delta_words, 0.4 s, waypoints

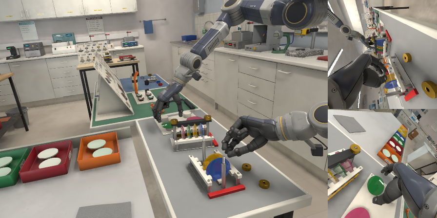R -5 352 848, 0 100 -1, -94 0 -34, 80, tips 14 -1 124, 24 94 126, 6 94 126, -10 40 66, -21 39 59. L 154 338 534, -82 56 -11, 20 10 -98, 7, tips 15 -38 124, 24 -59 125, 6 -60 125, -10 -41 59, -21 -40 54. Base. Camera 1274, -3 35 94, 100 8 0

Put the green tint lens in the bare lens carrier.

R left 1 down 9 open 1t500500500i500501500m500500500r500500500l500500500 L right 0 open 1t500500500i500500500m500499500r500499499l500499499 B500500500
